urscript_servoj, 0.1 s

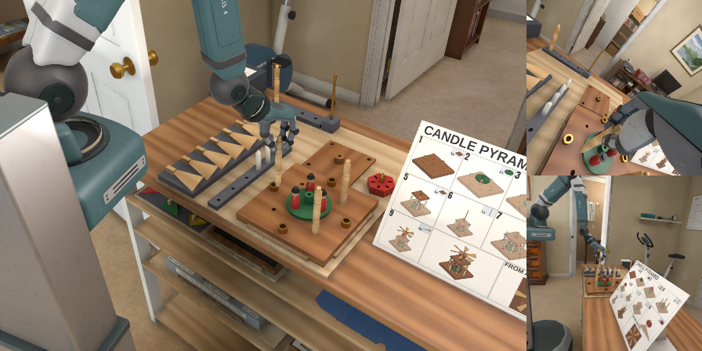R joints 34 36 137 -35 1, 431 -228 197, 7 -4 -100, 83 -56 7, 7, tips 15 34 124, 24 56 125, 6 56 125. Torso joints 810. Base. Camera -418 -545 843, 72 30 -63, 38 -92 -1
servoj([0.5853, 0.6353, 2.3980, -0.6117, 0.0095])
rq_move(236)
set_thumb([0.015, 0.034, 0.124])
set_index([0.024, 0.056, 0.125])
set_middle([0.006, 0.056, 0.125])
set_torso([0.810])
set_base([0.000, 0.000, 0.0000])

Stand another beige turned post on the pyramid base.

servoj([0.6359, 0.7066, 2.4448, -0.7269, 0.0038])
rq_move(255)
set_thumb([0.015, 0.047, 0.120])
set_index([0.022, 0.050, 0.123])
set_middle([0.006, 0.050, 0.123])
set_base([0.000, 0.000, 0.0004])
